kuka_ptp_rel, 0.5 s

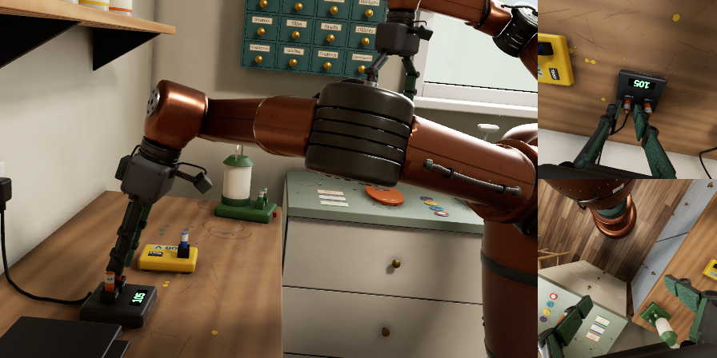R joints 135 45 -91 78 -51 97 -120, 510 14 342, 0 0 -100, 0 100 0, 138. L joints 37 103 -32 104 88 -74 60, 564 646 89, 22 18 -96, -64 76 0, 28. Torso joints 274. Camera -209 1097 444, 69 -69 -22, -69 -72 9

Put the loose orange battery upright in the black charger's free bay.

R: PTP_REL {A1 -0.02, A2 -0.09, A3 -0.02, A4 -0.12, A5 -0.01, A6 0.02, A7 -0.04}
L: PTP_REL {A1 0.97, A2 10.74, A3 2.49, A4 7.21, A5 9.27, A6 -0.29, A7 1.88}
L: GRIP(69.2)
